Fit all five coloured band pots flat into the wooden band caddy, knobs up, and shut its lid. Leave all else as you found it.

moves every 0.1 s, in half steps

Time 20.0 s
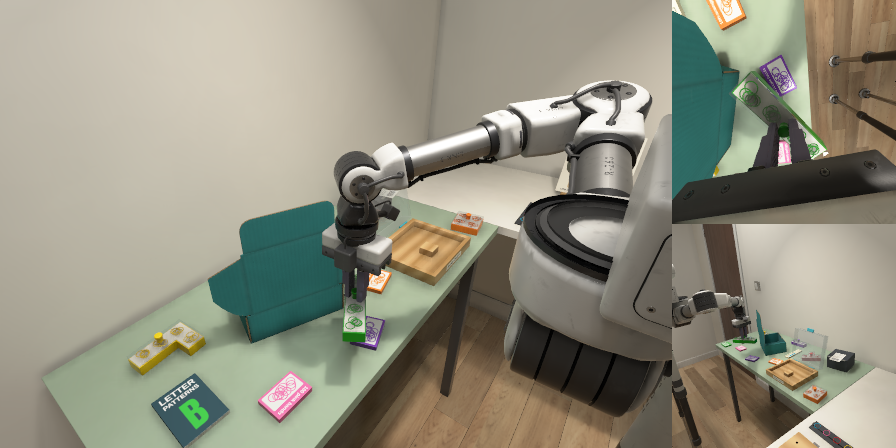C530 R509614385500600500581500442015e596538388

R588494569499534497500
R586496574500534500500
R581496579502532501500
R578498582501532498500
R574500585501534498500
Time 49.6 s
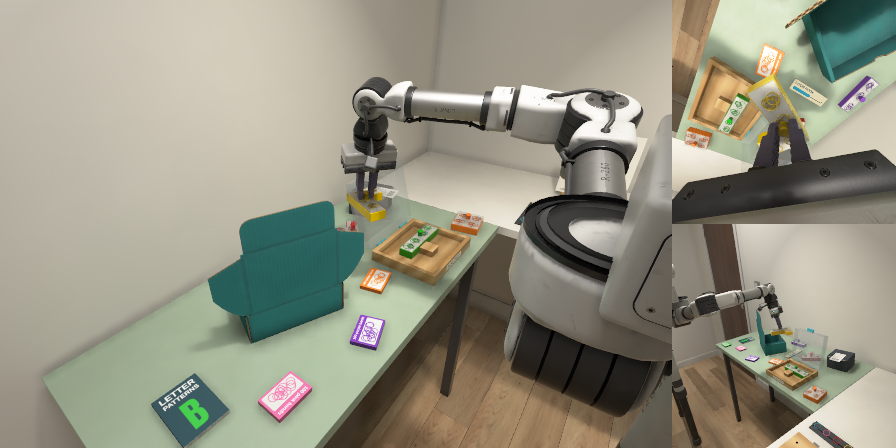C530 R517596449495598521402500478015e597542389

R587552531501468498500
R579564530501466498500
R568578525500466500500
R553588519500468500500
R530592511501472498500
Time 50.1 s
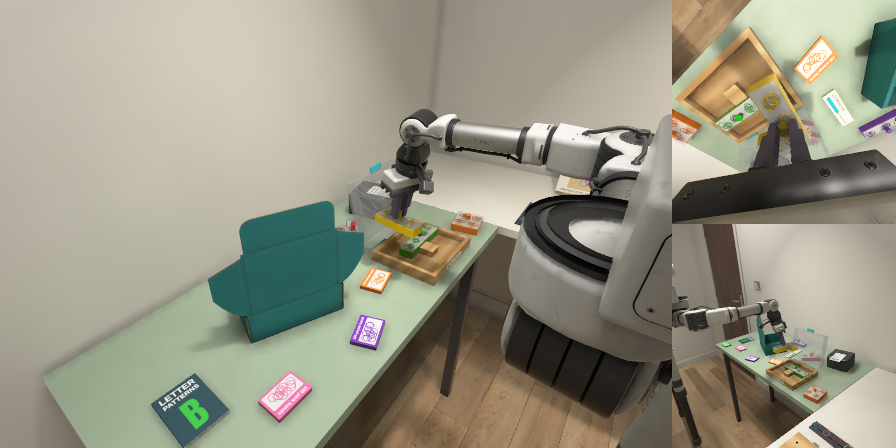C530 R535612456489598519412500452015e609555383

R513590506501478498500
R504568502500488500500
R501540498
R501518498
hold
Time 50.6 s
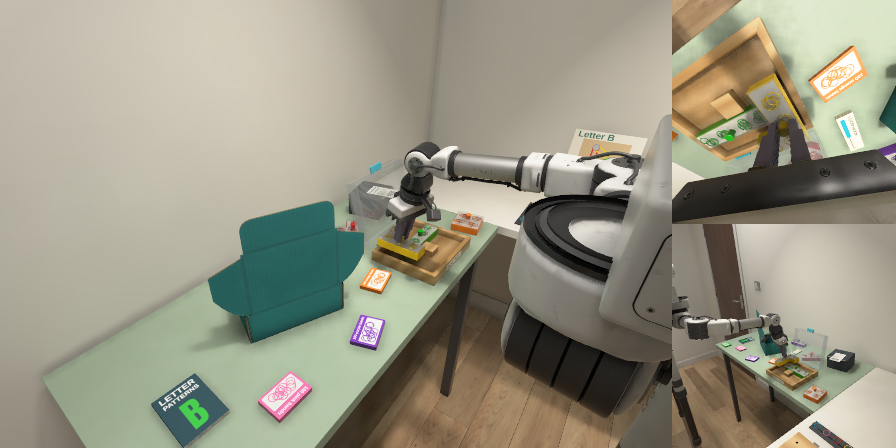C530 R538630457487598517419500441015e610564383

hold
R500500500
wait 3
R501504498
R504510495
R503512497
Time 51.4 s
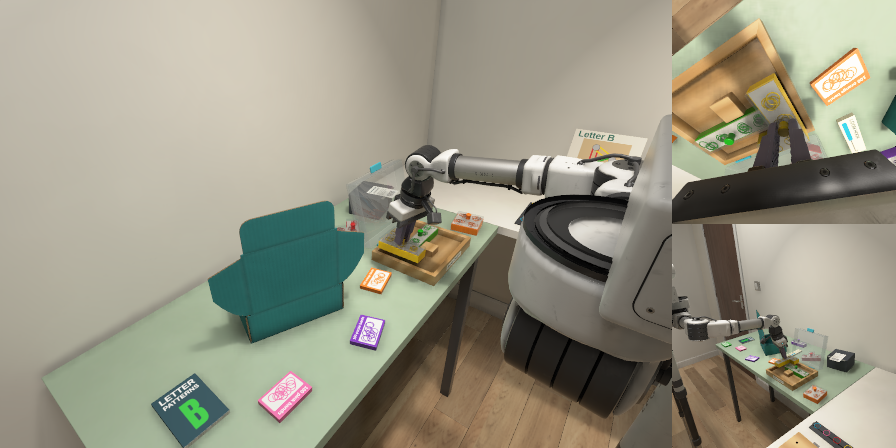C530 R539632456487598517419500441015e611564383

R501512498
R500514500
R500516500
R500520500
R498522499
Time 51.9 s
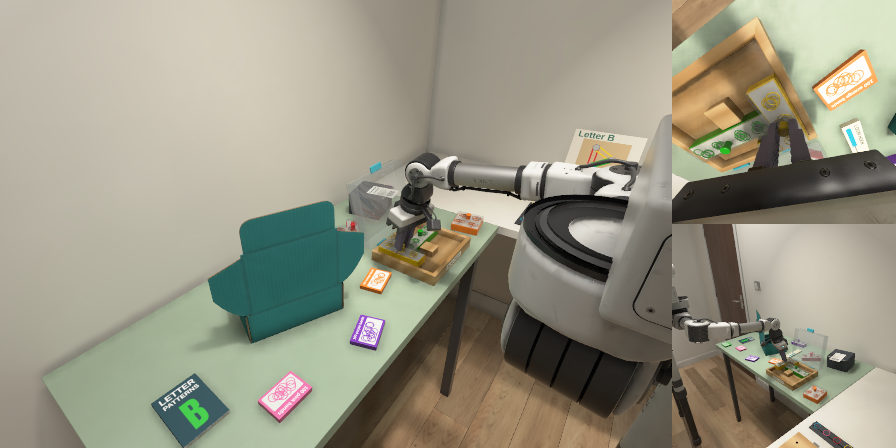C530 R539637456487598517419500441015e611566383

R498518499
R498512499
R500506500
R500504500
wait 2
R500504500501500498519
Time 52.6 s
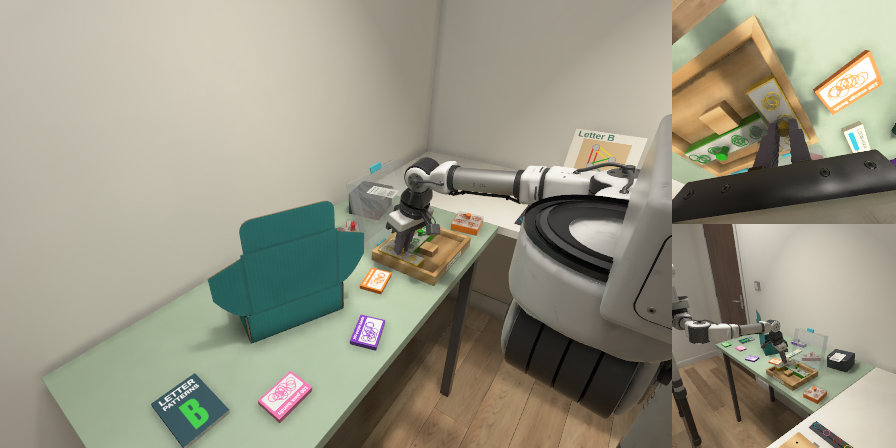C530 R538639456487598517419500441015e610568383

hold
hold
R498504499
hold
hold
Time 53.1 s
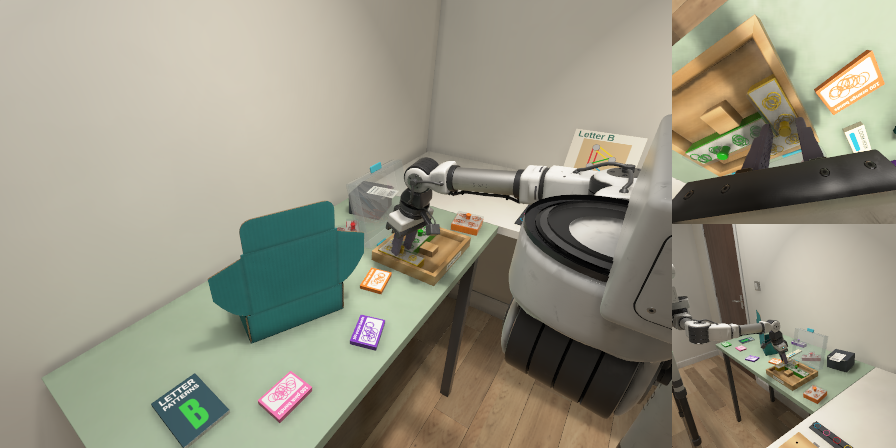C530 R539639457488598518419501441033e610568383

R498498499e500504500
R498484499
R500462496498496499500
R498436488498486499500
R491428470496472498500
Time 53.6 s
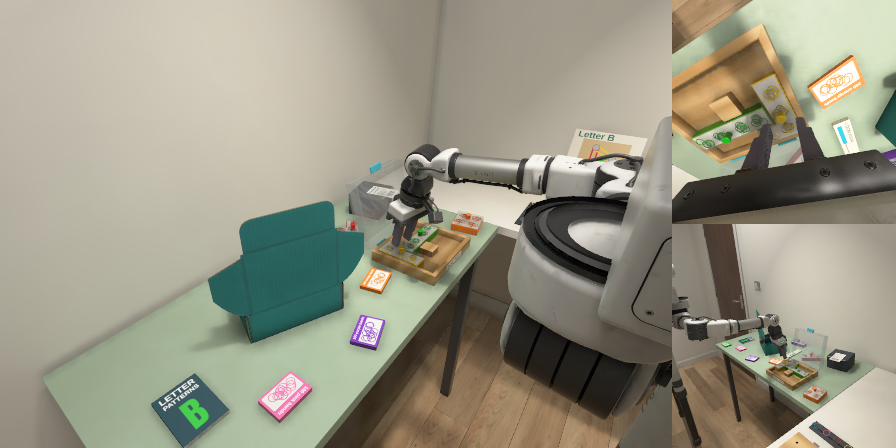C530 R538629454487598516424501435034e611564383

R483430445497462497500
R478436425495456496500
R478442416495452496500
R477446413495452496500
R475448413496452494500e513478486
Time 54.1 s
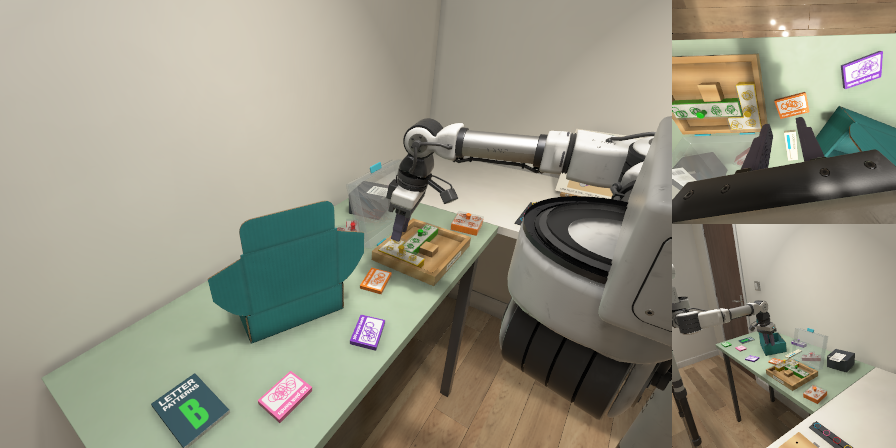C530 R532612433487599507458501409034e615555378

R477446413496452494500
R477448413498454495500
R477448413498454495500
R477446413498452495500
R477448418498454495500
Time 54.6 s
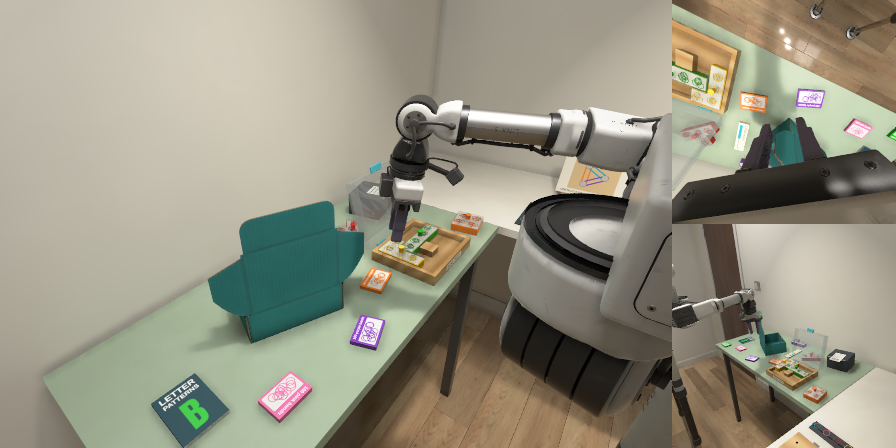C530 R527598410490600501501501400034e617547375

R479452423498458495500
R481460437500466496500
R488472458499476497500
R492484477498486499500
R498494490
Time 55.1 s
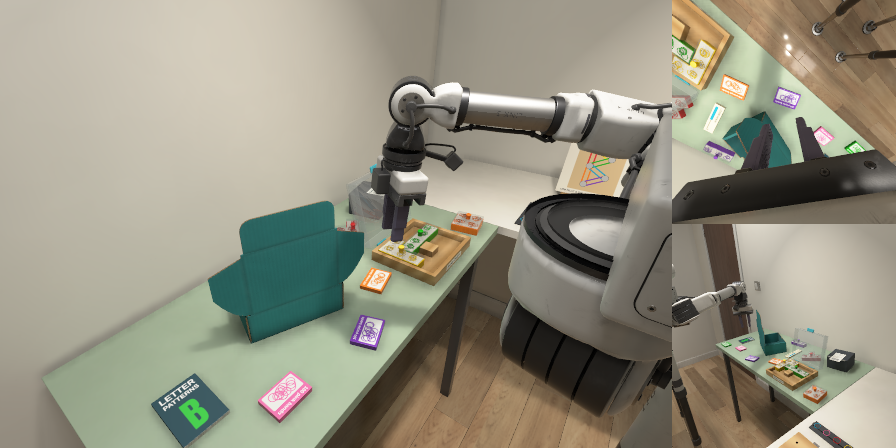C530 R523590397493600499525501403034e615543375

hold
R500500500
hold
B501498498
B504493490
B509485480
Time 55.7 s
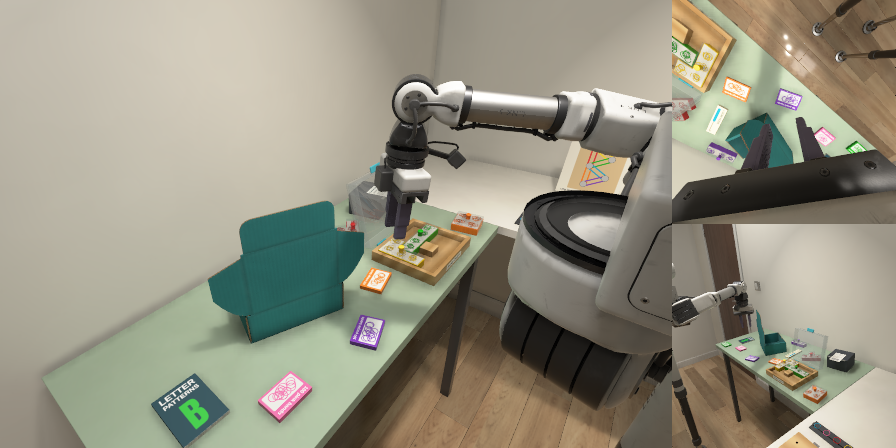C530 R526589400493600499523501403034e616543377

B514477470
B517470462
B519465455
B521462451
B522461449
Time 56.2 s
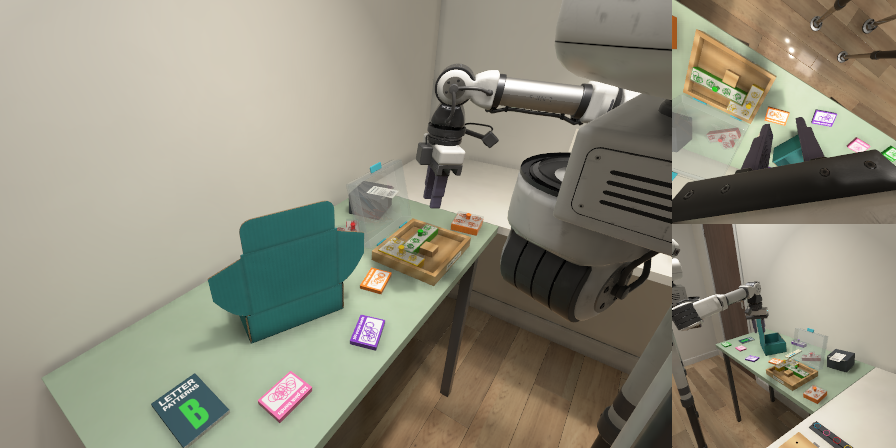C530 R551590431493600500507500400034e635543392

B521462449
B520464452
B518467457
B515473464
B511480473
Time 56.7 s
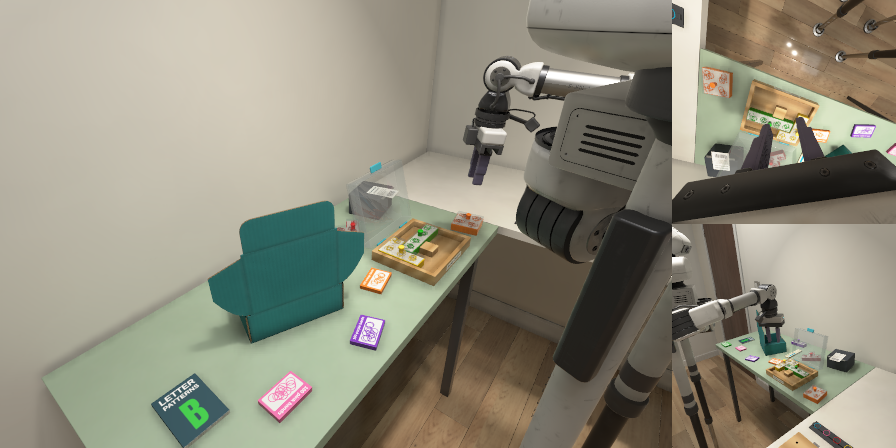C530 R581590457492600501491500400034e659543405

B507487483
R499498497501500498500
hold
hold
hold
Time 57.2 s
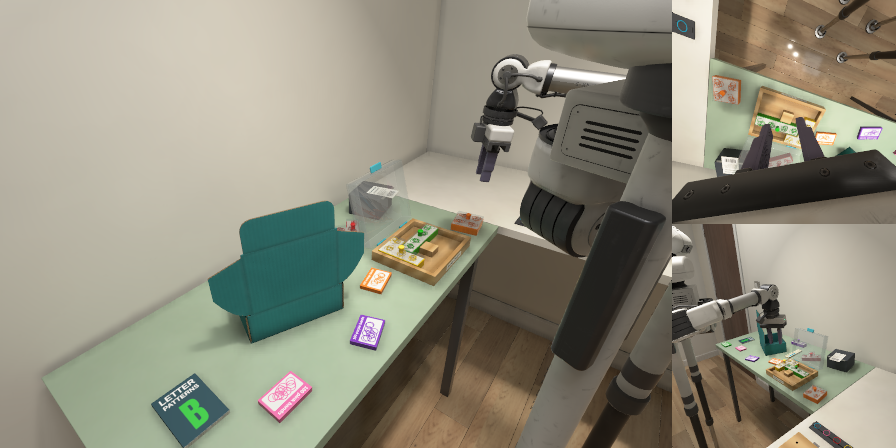C530 R585590459493600501489500401034e663543407

hold
hold
hold
R486502498500492500500
R466508498501482498500
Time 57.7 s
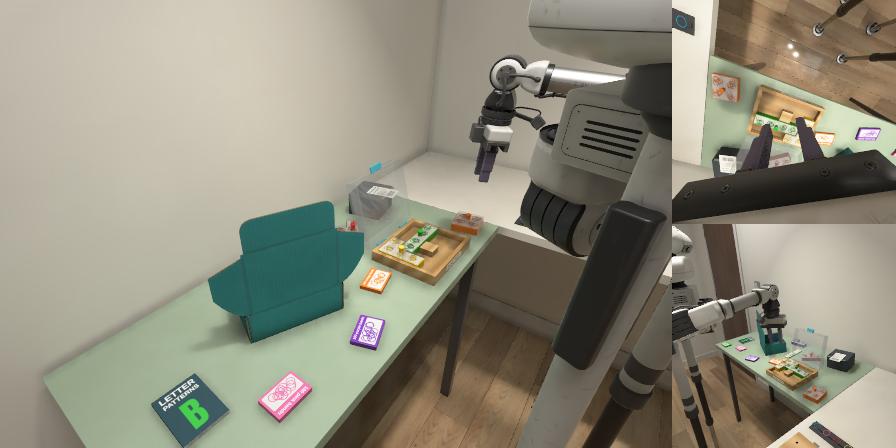C530 R583590459493600501493501400034e663543408

R436516496500468496500
R413520495501456494500
R398526493501450494500
R394528493501446494500
R393530495502446494500
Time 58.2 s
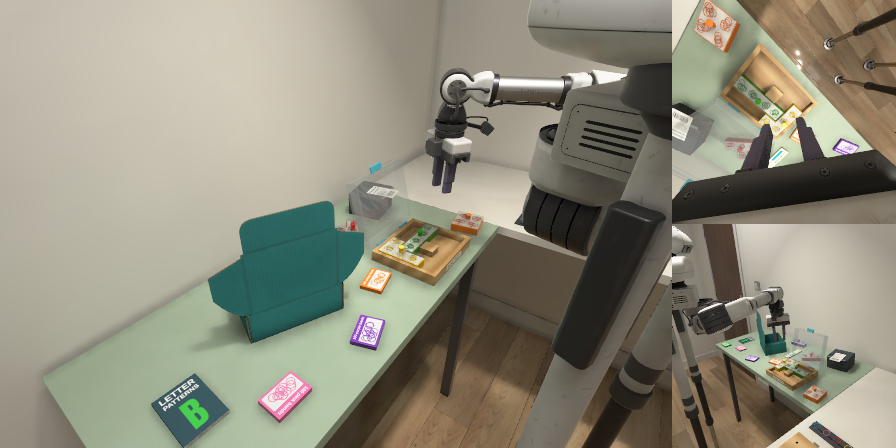C530 R558597457499600500536500407034e648542429

R393530495502446494500
R393530495504444495500
R392532497504444495500
R392532497504446495500
R393532499505446498500
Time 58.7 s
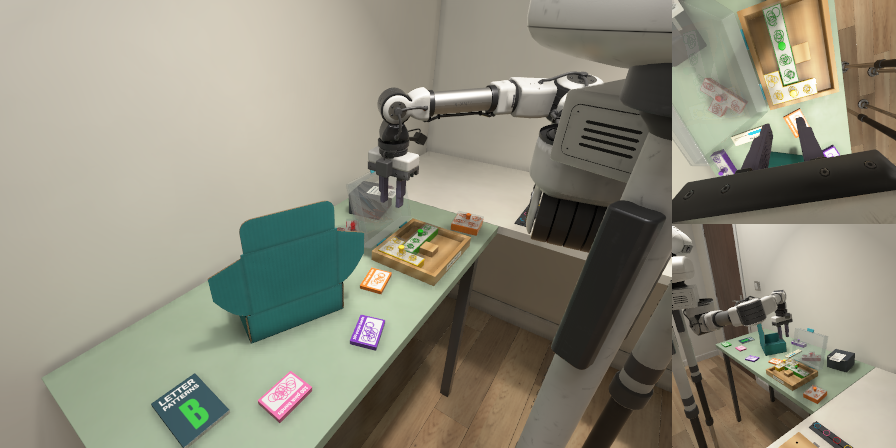C530 R529605456503600504578500437034e621544450

R394532502505446498500
R393532506505446498500
R392530508507446499500
R391530509507444499500
R392530512507444499500
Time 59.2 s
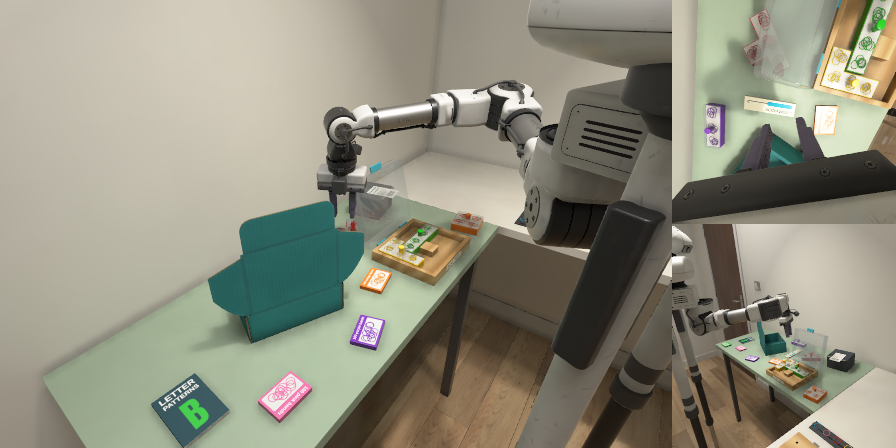C530 R499614457502599510599500485034e592549459

R391530516507446499500
R391528520508446501500
R391528520507446503500
R392530523507444503500
R394532524507444503500
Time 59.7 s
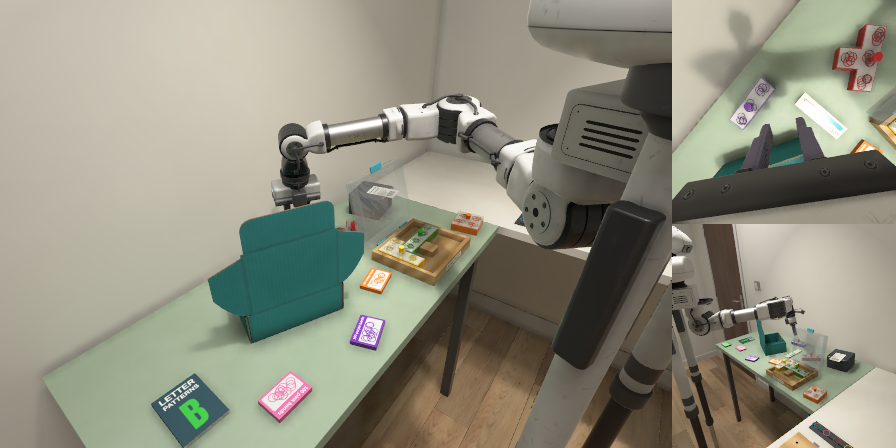C530 R469622462494599515593500537034e566555459

R400536524507448503500
R412538523506452502500
R440536518505464504500
R469528511503478503500
R491514507501490503500
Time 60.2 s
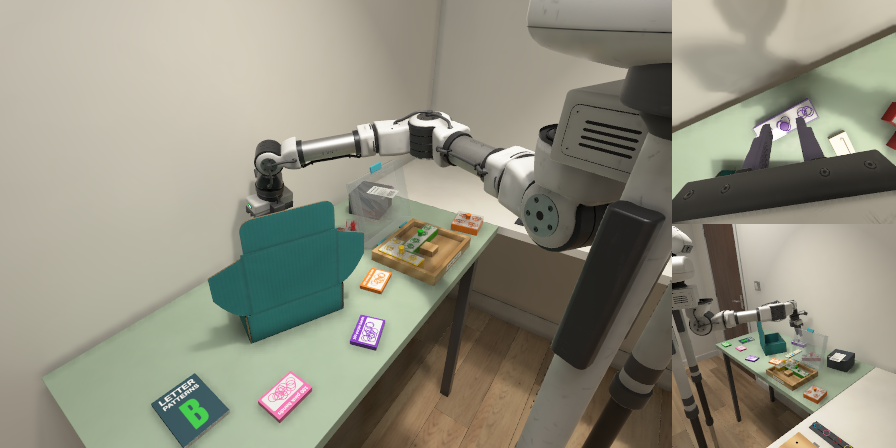C530 R452631466487598516576500565034e550562455

R498506504
hold
hold
hold
R502508496
R503520493
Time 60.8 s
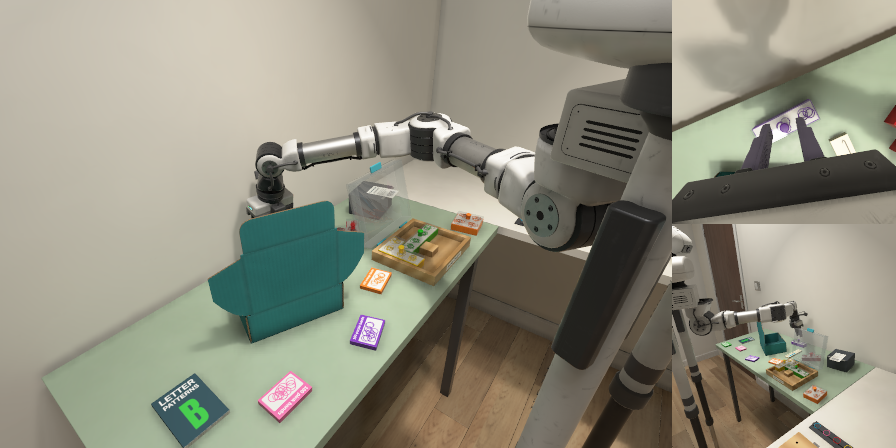C530 R452633465486598516575500566034e551563455

R504534491
R504544491
R502540494
R501526498
R500512500
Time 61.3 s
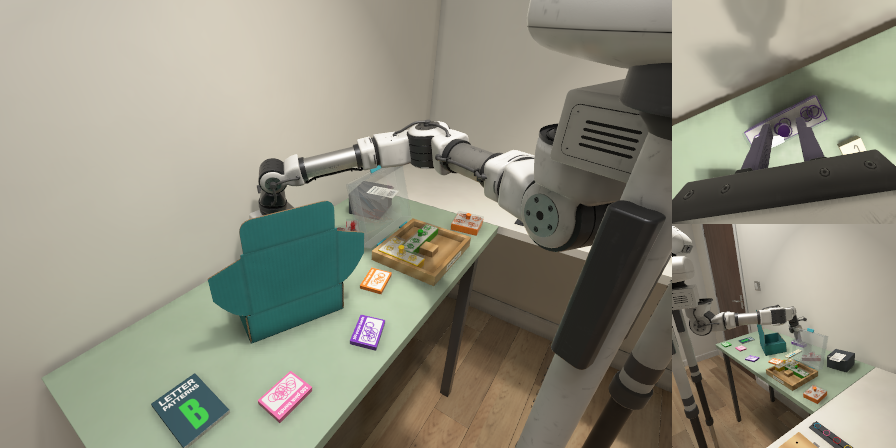C530 R453642464486598516576500565034e551568455

hold
hold
R500500500500500500466
hold
hold
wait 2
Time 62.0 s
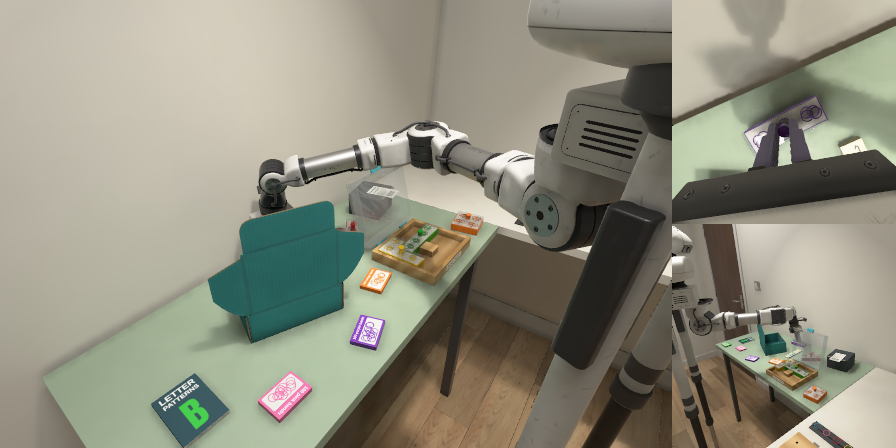C530 R453642464486598516576500565015e551568455

hold
R500494500
R500482500
R500464500
R500444500e504478502
